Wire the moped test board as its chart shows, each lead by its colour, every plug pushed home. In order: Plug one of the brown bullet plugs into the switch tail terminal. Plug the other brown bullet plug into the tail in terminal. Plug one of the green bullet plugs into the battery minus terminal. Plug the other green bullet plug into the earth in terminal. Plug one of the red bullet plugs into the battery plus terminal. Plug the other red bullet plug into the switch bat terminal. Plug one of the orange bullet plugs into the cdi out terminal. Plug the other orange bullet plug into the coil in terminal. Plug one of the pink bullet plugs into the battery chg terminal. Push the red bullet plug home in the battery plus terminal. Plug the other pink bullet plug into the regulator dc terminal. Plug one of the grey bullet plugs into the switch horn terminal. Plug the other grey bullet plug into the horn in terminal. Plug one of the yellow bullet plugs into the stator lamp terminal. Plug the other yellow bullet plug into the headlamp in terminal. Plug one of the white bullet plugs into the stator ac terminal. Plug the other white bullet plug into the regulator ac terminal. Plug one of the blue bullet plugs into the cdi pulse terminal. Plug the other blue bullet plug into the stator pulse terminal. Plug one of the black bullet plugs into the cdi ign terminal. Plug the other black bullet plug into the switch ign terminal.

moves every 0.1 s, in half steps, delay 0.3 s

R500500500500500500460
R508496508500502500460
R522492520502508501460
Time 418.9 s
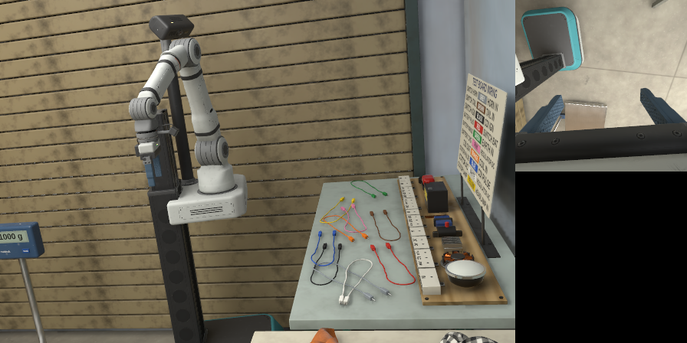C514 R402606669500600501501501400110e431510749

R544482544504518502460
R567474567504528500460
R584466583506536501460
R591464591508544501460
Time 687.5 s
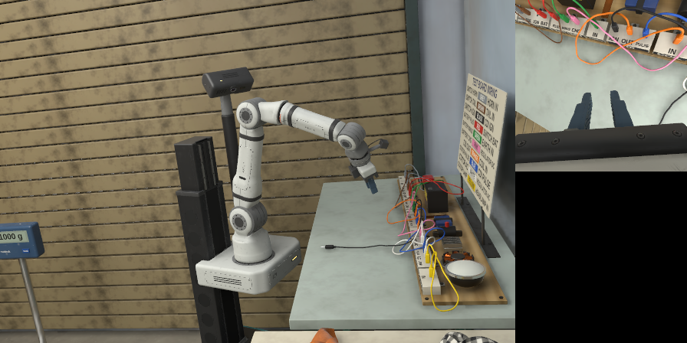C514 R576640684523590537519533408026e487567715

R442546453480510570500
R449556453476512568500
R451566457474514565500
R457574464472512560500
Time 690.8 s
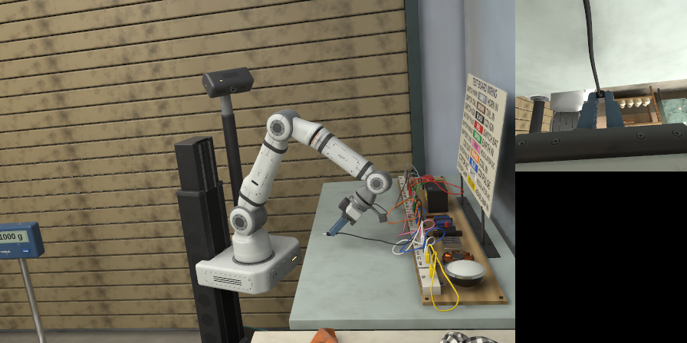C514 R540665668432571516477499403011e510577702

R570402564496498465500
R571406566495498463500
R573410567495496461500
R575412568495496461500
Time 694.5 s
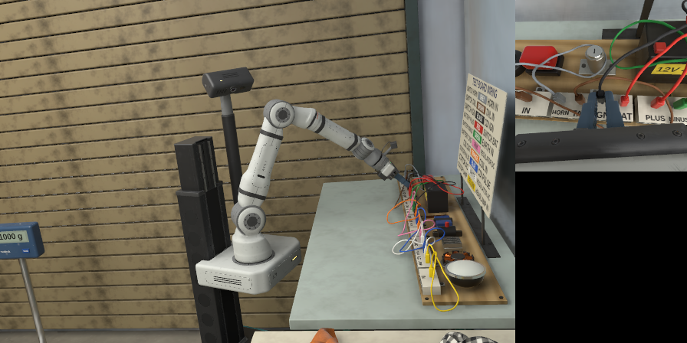C514 R627663758570571496494501400011e508573738

R500512500
R500516500
R503518499
R503520499
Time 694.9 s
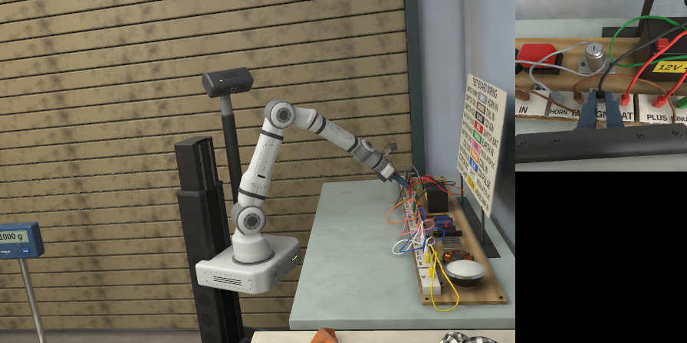C514 R627665758571571496494501400011e509574739

R504520500
R504526500
R506528501
R507532499
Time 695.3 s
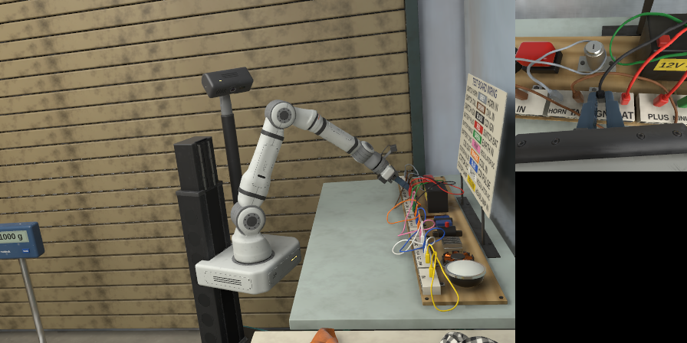C514 R627666757571570496494501400011e510574739

R507532499
R507534499
R509538500
R504504500498500504500
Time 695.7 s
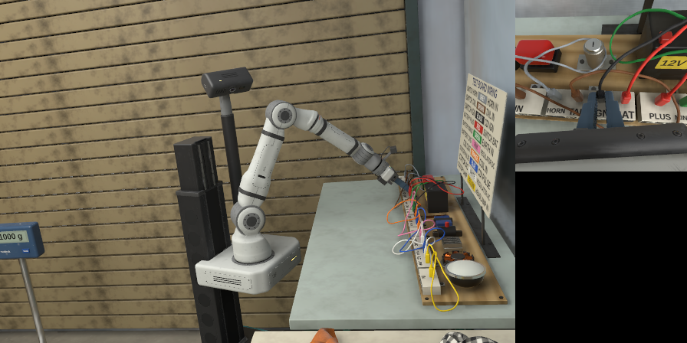C514 R627667758572570496494501400011e511574739

R504504500500500504500
hold
hold
hold
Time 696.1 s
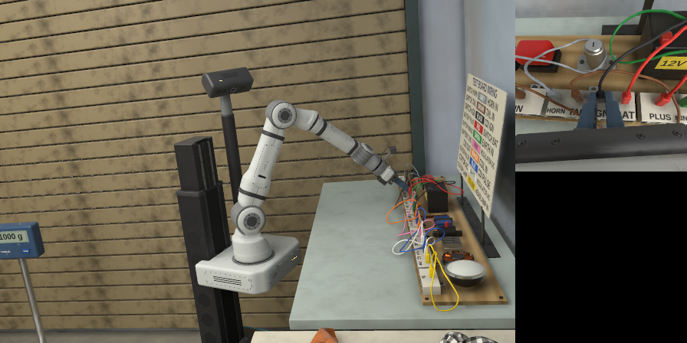C514 R627667758572569496494500400011e510574739

hold
R500500500
hold
hold
hold
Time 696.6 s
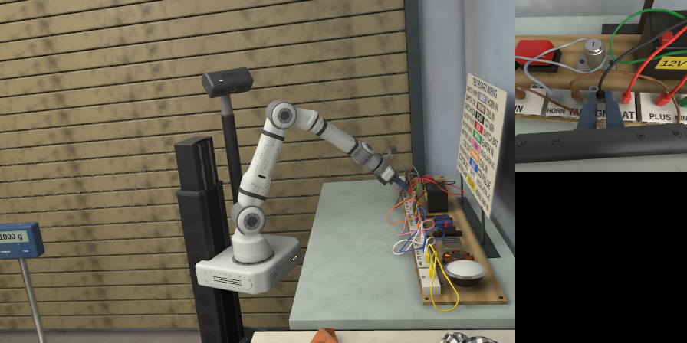C514 R627667758571570496494500400011e510574739

R500500500500500500510
R500500500500500500509
hold
hold
R498496499
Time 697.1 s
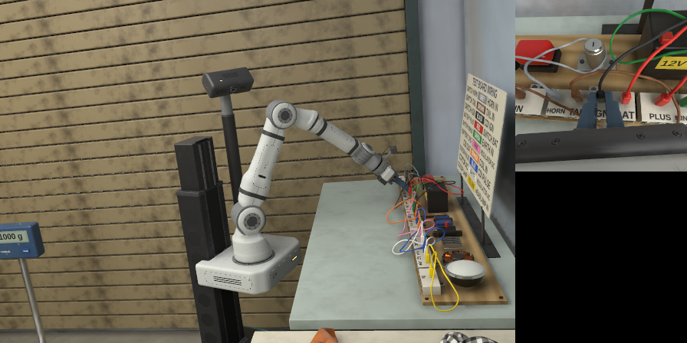C514 R627667758571570496494500400012e510574739

R491486500499500502500
R481468498
R466438498
R451416496495504502530
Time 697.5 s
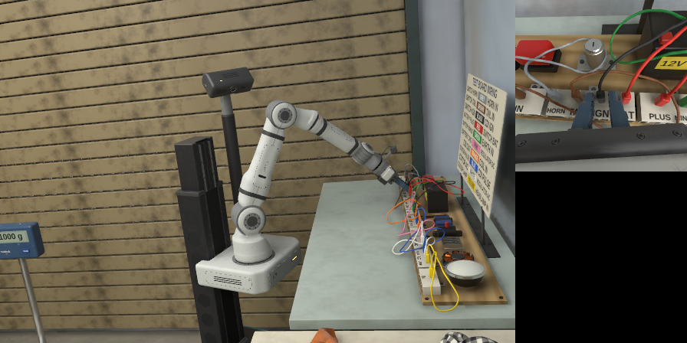C514 R627667757571570496494500400020e510574739

R442402494486514507500
R439402489477520516500
R440402487482514531500
R440404487491500544540
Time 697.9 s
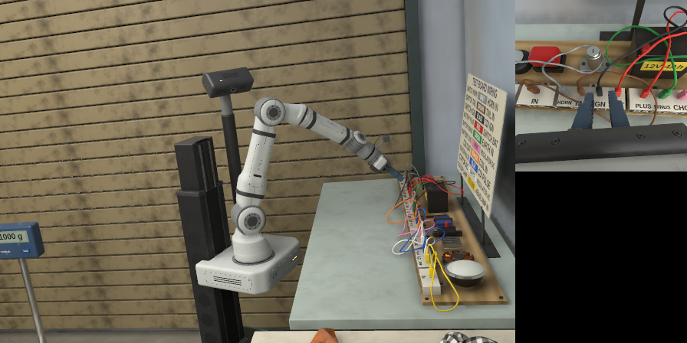C514 R619653757570571493492497400020e500570737

R443410486505482548540
R448418488516468544540
R458430490520464533540
R468446493517468521540
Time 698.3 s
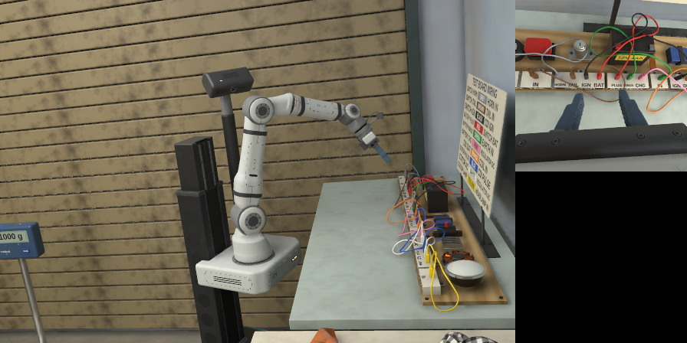C514 R607633754551584482490485402054e490567735

R479464493512478512534
R487476494508486506500
R495490498
hold
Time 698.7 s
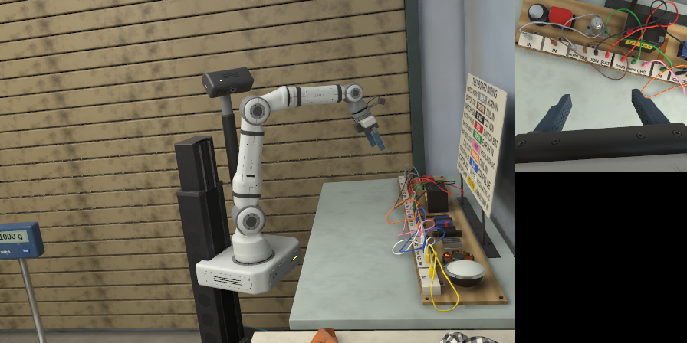C514 R598619752535594503515497401090e487566732

hold
hold
hold
hold
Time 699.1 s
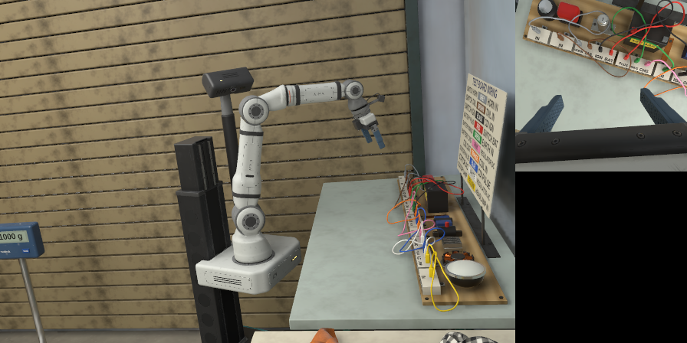C514 R597617752533594507519500402110e486566731

hold
hold
hold
hold
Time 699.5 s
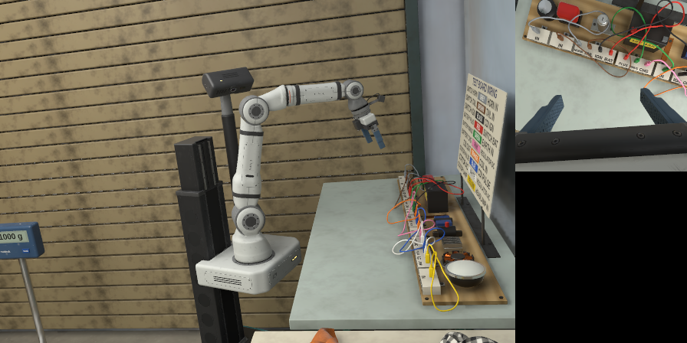C514 R597617752533594506519500402110e486566731

hold
hold
hold
hold
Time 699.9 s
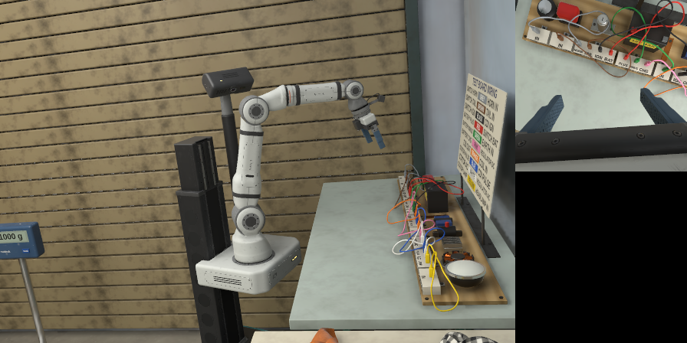C514 R597617752533594506519500402110e486566731

done
